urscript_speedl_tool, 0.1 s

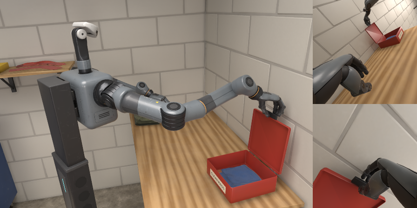R 504 491 1032, 27 96 3, 96 -27 9, 20, tips 17 29 123, 25 65 125, 6 65 124, -14 65 121. L 7 659 1526, 32 94 -14, -87 35 35, 25, tips 17 -26 123, 25 -67 124, 6 -67 124, -14 -67 121. Base. Camera 844, -2 37 93, 100 6 0

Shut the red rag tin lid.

speedl(in_tool([-0.009, -0.066, -0.013, -0.18, 0.01, 0.00]), a=5) # right
rq_move(202) # right
set_thumb([0.000, 0.000, 0.000]) # right
set_index([0.000, 0.000, 0.000]) # right
set_middle([0.000, 0.000, 0.000]) # right
set_ring([0.000, 0.000, 0.000]) # right
speedl(in_tool([0.000, 0.000, 0.000, 0.00, 0.00, 0.00]), a=5) # left
rq_move(189) # left
set_thumb([0.000, 0.000, 0.000]) # left
set_index([0.000, 0.000, 0.000]) # left
set_middle([0.000, 0.000, 0.000]) # left
set_ring([0.000, 0.000, 0.000]) # left
set_base([0.000, 0.000, 0.00])
